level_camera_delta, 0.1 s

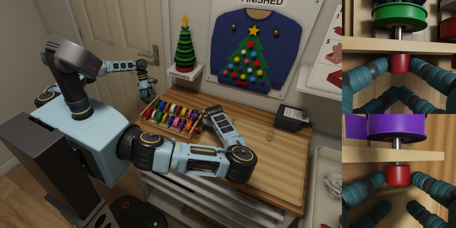R 172 763 802, 4 77 63, 38 -60 70, 26, tips 18 -22 131, 19 20 130, -19 16 130, -19 -17 130. L -164 763 979, 18 87 -46, -45 -34 -83, 17, tips 19 16 130, 19 -17 131, -19 -5 130, -19 5 130. Base. Camera 802, -3 66 75, 100 4 0

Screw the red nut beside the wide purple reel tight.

R498500499519499491503t500499500i500502500m500498501r500501501 L500500500500500500485t500475487i500538474m500534473r500465472 B500500500
